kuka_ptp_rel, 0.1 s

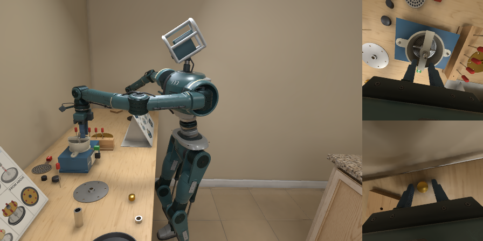R joints 71 93 -118 49 -69 49 -118, 158 -815 19, -8 -25 -97, -94 33 0, 46. L joints 87 3 -86 51 -95 91 28, 573 11 163, 0 0 -100, -36 -93 0, 30. Torso joints 485. Base. Camera 583 1051 606, -44 -84 -33, -90 43 8

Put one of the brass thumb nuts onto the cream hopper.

R: PTP_REL {A1 -0.02, A2 -0.06, A3 0.00, A4 -0.09, A5 0.05, A6 0.01, A7 -0.03}
R: GRIP(5.9)
L: PTP_REL {A1 0.00, A2 0.03, A3 0.00, A4 0.05, A5 0.00, A6 0.00, A7 0.02}
